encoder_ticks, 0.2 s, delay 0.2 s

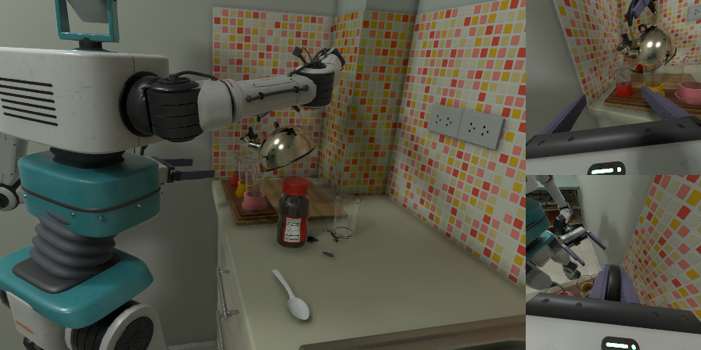R joints 98 30 -86 45 -39 95 -81, 570 -124 280, -19 75 -63, 97 24 0, 21. L joints -6 26 -49 131 134 42 55, 437 26 98, 92 -36 -13, -36 -93 -1, 128. Torso joints 386. Base. Camera -403 -654 437, 84 45 -32, 48 -87 5
3162,2385,1067,2557,1599,3133,1127,21,1981,2342,1486,3536,3567,2530,2678,128,386,0,0,2048

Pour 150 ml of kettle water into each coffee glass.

3169,2395,1066,2573,1596,3135,1133,0,1979,2343,1485,3537,3565,2529,2679,128,386,0,0,2048
